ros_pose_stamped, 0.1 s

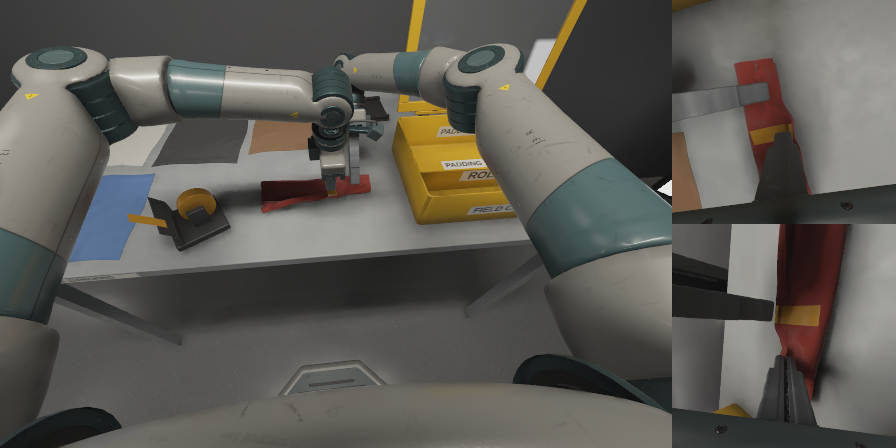R 621 -107 884, -64 0 -77, 77 -1 -64, 2. L 589 -40 904, 21 0 -98, -98 0 -21, 0. Base. Head -6 54. Camera 129 -7 1383, 58 -6 -82, -10 -100 0
right_pose: {position: {x: 0.6210, y: -0.1066, z: 0.8838}, orientation: {x: -0.668, y: -0.662, z: 0.241, w: 0.241}}
right_gripper: {position: 0.0016}
left_pose: {position: {x: 0.5894, y: -0.0396, z: 0.9038}, orientation: {x: -0.704, y: 0.703, z: -0.075, w: 0.073}}
left_gripper: {position: 0.0000}
base: {forward: 0.0000, left: 0.0000, turn_left: 0.000}
head: {pan: -0.099, tilt: 0.949}

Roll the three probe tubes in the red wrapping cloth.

right_pose: {position: {x: 0.6210, y: -0.1067, z: 0.8835}, orientation: {x: -0.668, y: -0.661, z: 0.241, w: 0.241}}
right_gripper: {position: 0.0000}
left_pose: {position: {x: 0.6114, y: -0.0386, z: 0.9013}, orientation: {x: -0.702, y: 0.702, z: -0.087, w: 0.086}}
base: {forward: 0.0001, left: 0.0000, turn_left: 0.000}
